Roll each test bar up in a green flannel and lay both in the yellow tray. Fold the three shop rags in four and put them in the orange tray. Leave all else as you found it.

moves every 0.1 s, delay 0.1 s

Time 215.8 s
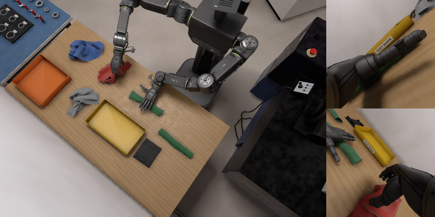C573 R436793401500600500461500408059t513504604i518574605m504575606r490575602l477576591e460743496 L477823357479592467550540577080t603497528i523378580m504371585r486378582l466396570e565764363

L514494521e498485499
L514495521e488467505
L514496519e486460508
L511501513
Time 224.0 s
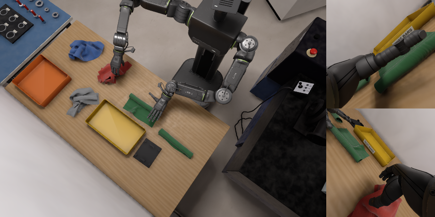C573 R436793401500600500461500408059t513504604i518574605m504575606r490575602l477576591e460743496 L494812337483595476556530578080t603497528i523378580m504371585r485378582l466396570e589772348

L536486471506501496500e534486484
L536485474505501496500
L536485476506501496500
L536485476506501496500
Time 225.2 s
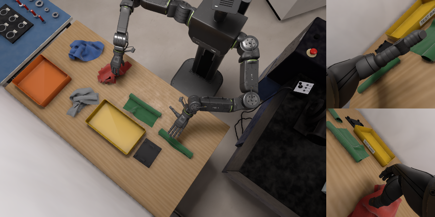C573 R436793401500600500460500408059t513504604i518574605m504575606r490575602l477576591e460743496 L525801314495600493562509578080t603497528i523378580m504371585r485378582l466396570e618762338

hold
L492505516497499502500e491502501
L482510532495498504500e482508503
L475514543493497505500e475510504
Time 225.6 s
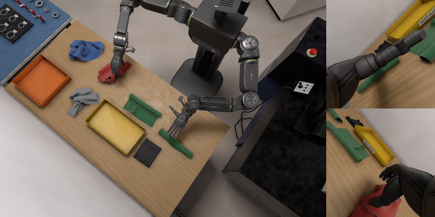C573 R436793401500600500461500408059t513504604i518574605m504575606r490575602l477576591e460743496 L522802318493599491561512579080t603497528i523378580m504371585r485378582l466396570e616763339

L472514547493497505500e470503504
L472514547493498505500e465492504
L472514547493498505500e459484506
L473515547493497505500e455482509
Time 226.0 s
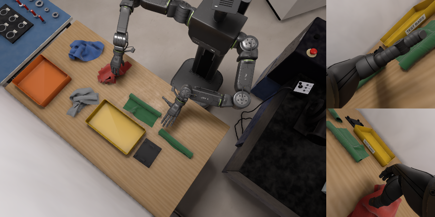C573 R436793401500600500460500408059t513504604i518574605m504575606r490575602l477576591e460743496 L512807334488598482557522579080t603497528i523378580m504371585r485378582l466396570e604762340

L474515547493497505500e449480514
L474515546493497505500e446480519
L473514544494498505500e443475525
L471512537495499504500e449482527
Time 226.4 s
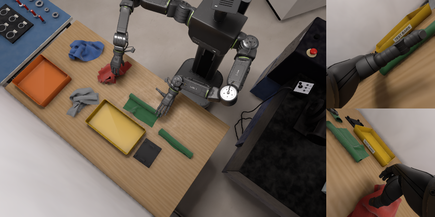C573 R436793401500600500460500408059t513504604i518574605m504575606r490575602l477576591e460743496 L503812348483595474553531579080t603497528i523378580m504371585r485378582l466396570e591757344

L470510529496499503500e457494527
L469510523497500502500e463506527
L468510521497500502500
L468509520497500503500
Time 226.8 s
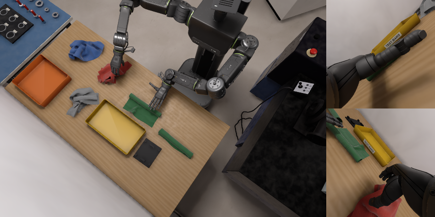C573 R436793401500600500461500408059t513504604i518574605m504575606r490575602l477576591e460743496 L490817358480593469551537578080t603497528i523378580m504371585r485378582l466396570e571754355

L470509520
L479510514498500502500e485522519
L490512507e494522511
L498514502e500521505
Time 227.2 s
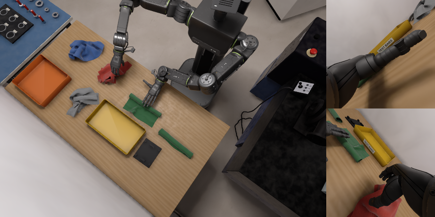C573 R436793402500600500460500408059t513504604i518574605m504575606r490575602l477576591e460743496 L482821364479592466550540577080t603497528i523378580m504371585r485378582l466396570e565761363

L501513500e502519503
L502511500e503517502
L501509501e503514502
L501508501e503513502
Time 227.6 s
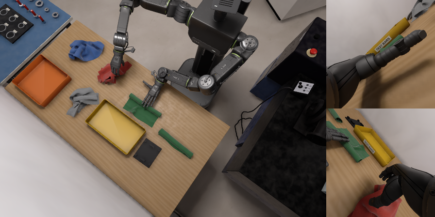C573 R436793401500600500461500408059t513504604i518574605m504575606r490575602l477576591e460743496 L481825364478592466550540577080t603497528i523378580m504371585r485378582l466396570e566766363

L501506500e504512501
L502504500
hold
hold
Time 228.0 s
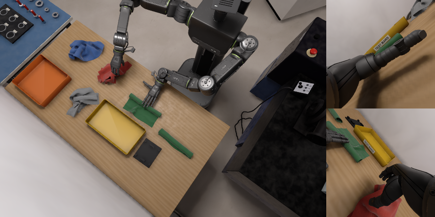C573 R436793401500600500460500408059t513504604i518574605m504575606r490575602l477576591e460743496 L481826364478591466550541577080t603497528i523377579m504370585r485376580l466396570e567770364

hold
L499502495
L496502491e502506501
L493503488e503509502
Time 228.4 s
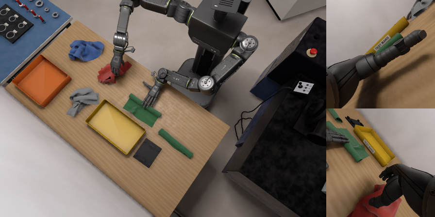C573 R436793401500600500461500408059t513504604i518574605m504575606r490575602l477576591e460743496 L481827362478591465550541576080t603497528i523377579m504370585r485376580l466396570e567770364

L493503487e502510503
L493502487e502509503
L493502487e500508504
L493502487e500508504
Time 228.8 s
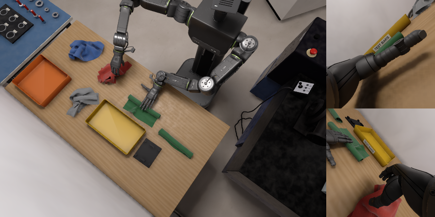C573 R436793401500600500461500408059t513504604i518574605m504575606r490575602l477576591e460743496 L478827358478591466550541577080t603497528i523377578m504371585r485377580l466395570e567773365

L493503487e499508505
L493503487e498508506
L493503487e499507506
L493503486e498507506
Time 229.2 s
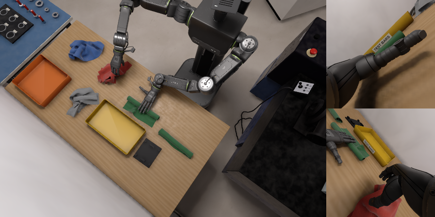C573 R436793401500600500461500408059t513504604i518574605m504575606r490575602l477576591e460743496 L475827354478591465550541577080t603497528i523377579m504371585r486377581l466394569e567775366

L493503486e497507507
L493504486e497507508
L493504486e497506508
L493504486e496506509
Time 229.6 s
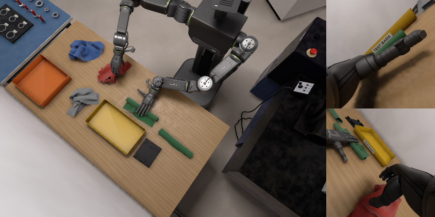C573 R436793402500600500460500408059t513504604i518574605m504575606r490575602l477576591e460743496 L472828350478591465550541576080t603497528i523377579m504371585r486378582l466394568e566777368

L493504486e494505510
L493505486
L493505487
L496504491
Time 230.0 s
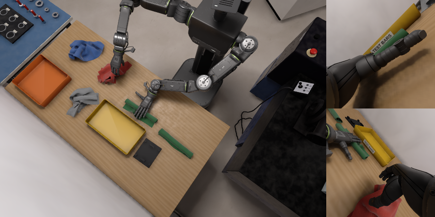C573 R436793401500600500461500408059t513504604i518574605m504575606r490575602l477576591e460743496 L469828345479591465550541576080t603497528i523377579m504371585r486378582l466394568e564778372

hold
hold
hold
hold
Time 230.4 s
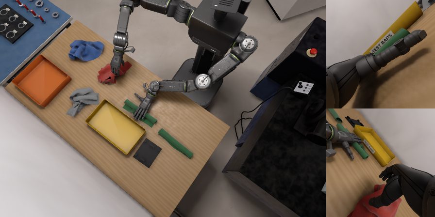C573 R436793401500600500461500408059t513504604i518574605m504575606r490575602l477576591e460743496 L468828343479591465550541576080t603497528i523378579m504371585r486378582l466394568e563778372

hold
L502502500
L502501500
L502500499
L502499499
hold
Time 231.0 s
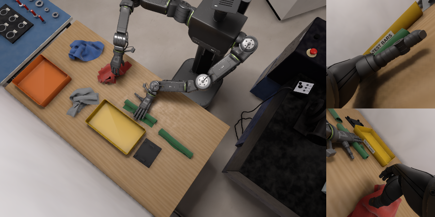C573 R436793401500600500461500408059t513504604i518574605m504575606r490575602l477576591e460743496 L468828343479591465550541576080t603497528i523378580m504371585r486378582l466394569e563778372

L501498499
hold
L501497500
L502495500
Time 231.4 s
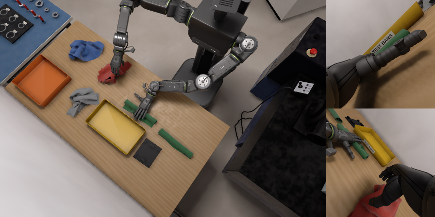C573 R436793401500600500461500408059t513504604i518574605m504575606r490575602l477576591e460743496 L468828343479592466550540577080t603497528i523378580m504371585r486378582l466395570e563778372

L502494500
L501493499
L501491500
L502488501
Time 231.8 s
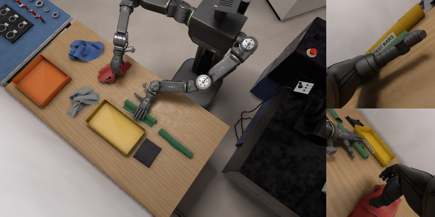C573 R436793401500600500461500408059t513504604i518574605m504575606r490575602l477576591e460743496 L468826343478592466550540577080t603497528i523378580m504371585r486378582l466396570e564777371

L503486501
L502486502
L502489501
hold
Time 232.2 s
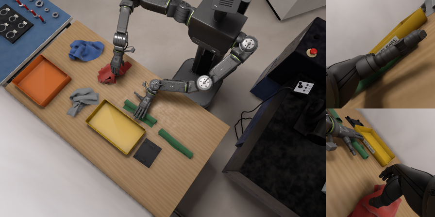C573 R436793401500600500461500408059t513504604i518574605m504575606r490575602l477576591e460743496 L468821343478592466550540577080t603497528i523378580m504371585r486378582l466396570e564775369

hold
hold
hold
L508498510500501500500
L515497520
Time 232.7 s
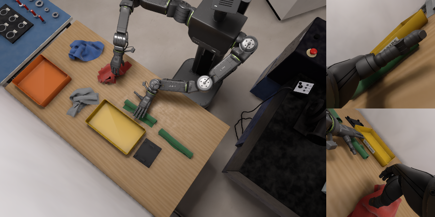C573 R436793401500600500461500408059t513504604i518574605m504575606r490575602l477576591e460743496 L468821343478592466550540577080t603497528i523378580m504371585r486378582l466396570e565775368

L520496527500502500500
L520497527e511502489
L515502519
L508508510
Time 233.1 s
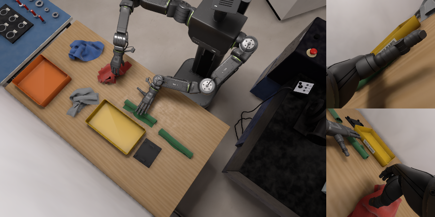C573 R436793401500600500461500408059t513504604i518574605m504575606r490575602l477576591e460743496 L474820352477591466551541576080t603497528i523378580m504371585r485378582l466396570e569776364

L503512504
L502513502
L502511501
L502509500e500509505
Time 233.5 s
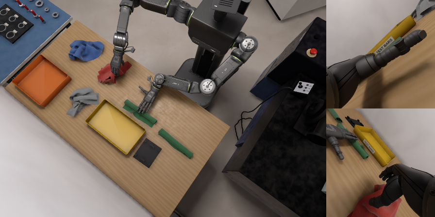C573 R436793401500600500460500408059t513504604i518574605m504575606r490575602l477576591e460743496 L475823353478592467551540576080t603497528i523378580m504371585r485378582l466396570e569778365

L501507500e501510506
L501506501e501510506
L501505501e500507505
hold
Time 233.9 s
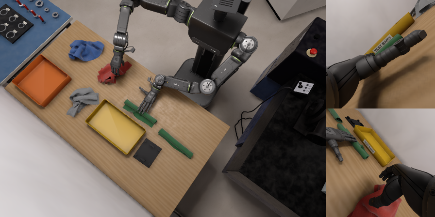C573 R436793401500600500461500408059t513504604i518574605m504575606r490575602l477576591e460743496 L475826353478591466551540576080t603497528i523377579m504370585r485377580l466396570e570781366

hold
L501502500
hold
hold
L499502497
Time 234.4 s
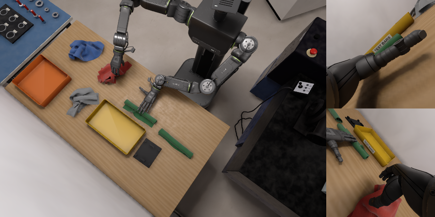C573 R436793401500600500461500408059t513504604i518574605m504575606r490575602l477576591e460743496 L475827353477591466551541575080t603497528i523377578m504369584r485376579l466396570e570782367

L497502493
L495502491
L494502490
L494503490
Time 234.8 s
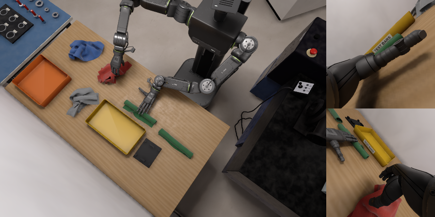C573 R436793401500600500461500408059t513504604i518574605m504575606r490575602l477576591e460743496 L474827351477591466551541575080t603497528i523376578m504370584r485376579l466396570e569781368

L495503489
L495503490
L495503489
L495503489
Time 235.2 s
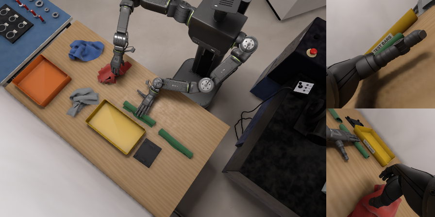C573 R436793401500600500461500408059t513504604i518574605m504575606r490575602l477576591e460743496 L471827348477591466551541575080t603497528i523376577m504370585r485376580l466395570e568781369

L495503489
L495503490
L495503490
L497503492
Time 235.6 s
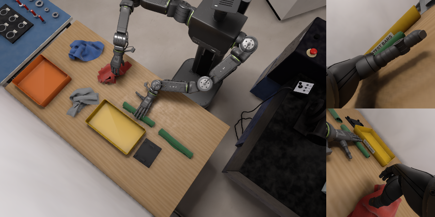C573 R436793402500600500460500408059t513504604i518574605m504575606r490575602l477576591e460743496 L469827344478591465551541575080t603497528i523376578m504371585r486377580l466394568e565780371

hold
hold
hold
hold
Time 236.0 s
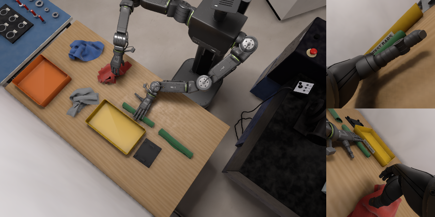C573 R436793401500600500461500408059t513504604i518574605m504575606r490575602l477576591e460743496 L468827343478591465551541575080t603497528i523377578m504371585r486377581l466394568e564780372

L501502500
L501501500
hold
L501500500
L502499500
L502499500
L502498499
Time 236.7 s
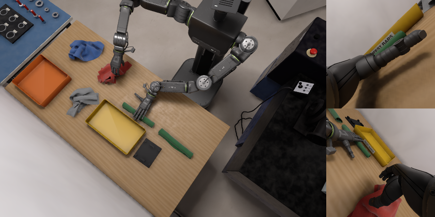C573 R436793401500600500461500408059t513504604i518574605m504575606r490575602l477576591e460743496 L468827343478591466551541576080t603497528i523377579m504371585r486378581l466395569e564779372

L501498499
L501497500
L501495500
L502494500
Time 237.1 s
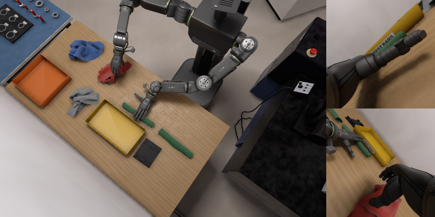C573 R436793401500600500461500408059t513504604i518574605m504575606r490575602l477576591e460743496 L468826342478592466551540576080t603497528i523378580m504371585r486378582l466395570e564779371

L502493500
L502489501
L503485502
L503482503
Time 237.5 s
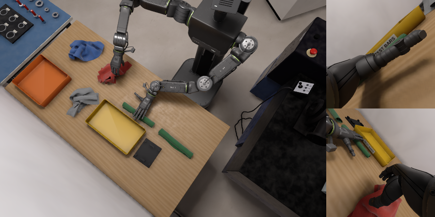C573 R436793401500600500461500408059t513504604i518574605m504575606r490575602l477576591e460743496 L468823343478592467551540576080t603497528i523378580m504371585r486378582l466396570e565778370

L506481502e504491490
L518483496502501499500e514493479
L532485488504501498500e527494468
L542486483505501497500e537495463
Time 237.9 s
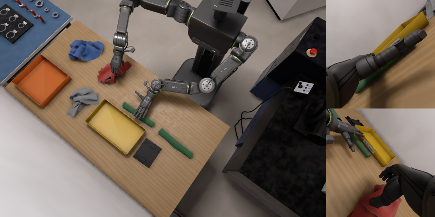C573 R436793401500600500461500408059t513504604i518574605m504575606r490575602l477576591e460743496 L473817342478592468552538576080t603497528i523378580m504371585r486378582l466396570e570776363

L545486481505501496500
L546487480505502496500
L546487481505502496500
L546487481505502496500
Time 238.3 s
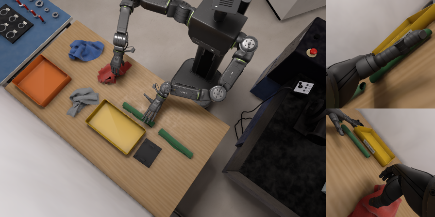C573 R436793401500600500461500408059t513504604i518574605m504575606r490575602l477576591e460743496 L488813335481595474555532577080t603497528i523378580m504371585r486378582l466396570e585774351

L546487480506501496500e541489477
L545486477506501495500
L543485474507501495500
L542484473507501494500
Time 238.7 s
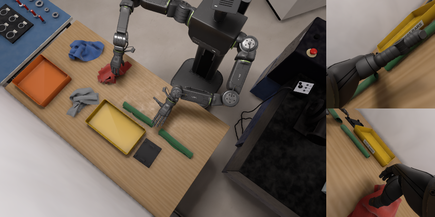C573 R436793401500600500461500408059t513504604i518574605m504575606r490575602l477576591e460743496 L503808328486597481558524578080t603497528i523378580m504371585r486378582l466396570e599770343

L542483472507501494500
L542483472507501494500e534483489
L541483473507501495500
L541483473508501495500
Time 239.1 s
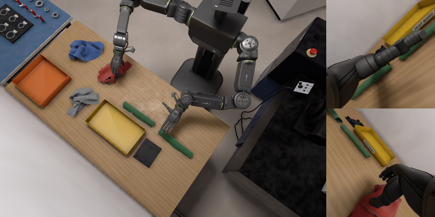C573 R436793401500600500461500408059t513504604i518574605m504575606r490575602l477576591e460743496 L516804320492599488560515579080t603497528i523378580m504371585r485378582l466396570e609767340

L541483473507501495500
L541484472507501494500
L539484474507501495500
L528488482
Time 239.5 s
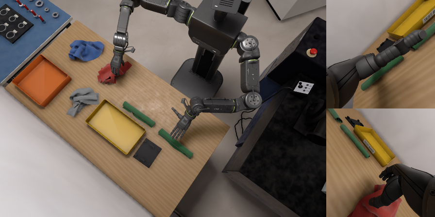C573 R436793401500600500461500408059t513504604i518574605m504575606r490575602l477576591e460743496 L532797309498600498562503579080t603497528i523378580m504371585r485378582l466396570e623761338

L515494491
hold
L501499500500500499500
hold
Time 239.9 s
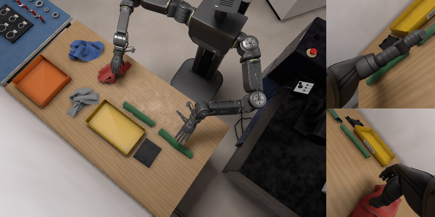C573 R436793401500600500461500408059t513504604i518574605m504575606r490575602l477576591e460743496 L535796307499600500562501578080t603497528i523378580m504371585r485378582l466396570e625760338

hold
hold
Lt499502504i499501501l500500499
Lt492510526i498508508m500506505r500502502
Lt474516549i497518516m500516513r501508508l502502503
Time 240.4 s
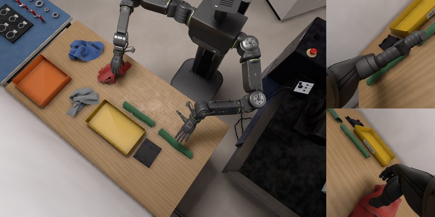C573 R436793401500600500461500408059t513504604i518574605m504575606r490575602l477576591e460743496 L535796307500600500562500578080t602500536i522382584m504372587r486378582l466397572e625760338

Lt451516559i496524518m500530518r503518514l505507507
Lt428508548i497522513m500530513r503521514l507511510
Lt438499527m500521507r503518510l507512511
Lt462496511m500511502r501515507l505509508
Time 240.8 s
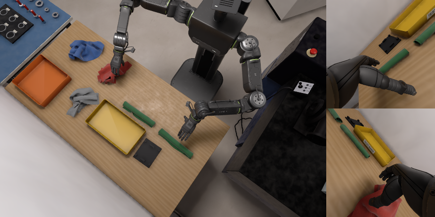C573 R436793401500600500461500408059t513504604i518574605m504575606r490575602l477576591e460743496 L535796307500600500562500578080t532515601i518410604m504406604r489400598l473407582e625760338

Ll503504503
Lt491498501r500506502l502502501
Ll501500500 B502498500
Lt496500500 B509492500
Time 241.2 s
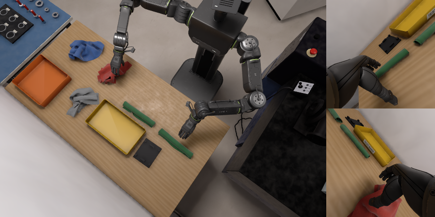C573 R436793401500600500461500408059t513504604i518574605m504575606r490575602l477576591e460743496 L535796307500600500562500578080t514510603i518412605m504410605r489410602l477414587e624760338

R500500500 L500500500 B519483500
B528474500
B536466500
L498500501 B541462500
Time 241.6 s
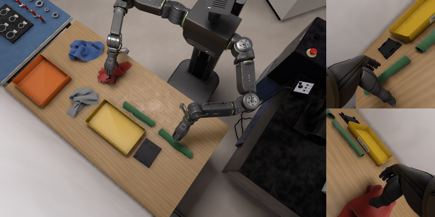C573 R424793398499600500460500408059t513504604i518574605m504575606r490575602l477576591e450743493 L523796304500600500562500578080t513511603i518412605m504410605r489410602l477413586e615760336

B544459500
B544459500
B543461500
B538465500
